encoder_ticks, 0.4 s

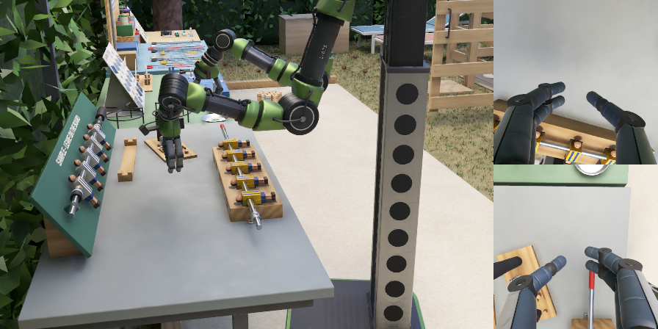R joints 5 5 115 5 -79 150, 547 -285 968, 6 -25 -97, -93 -35 4, 27, tips 0 -23 145, 12 22 147, -12 22 147. L joints 18 12 99 39 -99 112, 543 302 925, 0 1 -100, 50 -87 -1, 31, tips 0 25 145, 12 -24 147, -12 -23 147. Torso joints 680. Base. Camera 121 1870 1514, 12 -93 -35, -99 -12 -3
2103,2104,3351,2106,1146,3750,27,0,-23,145,12,22,147,-12,22,147,2256,2185,3172,2494,924,3321,31,0,25,145,12,-24,147,-12,-23,147,680,0,0,2048

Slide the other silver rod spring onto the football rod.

1939,2221,3135,2047,1247,3611,27,0,-23,145,12,22,147,-12,21,146,2256,2185,3172,2495,923,3321,31,0,24,145,12,-23,146,-12,-24,147,680,0,0,2048
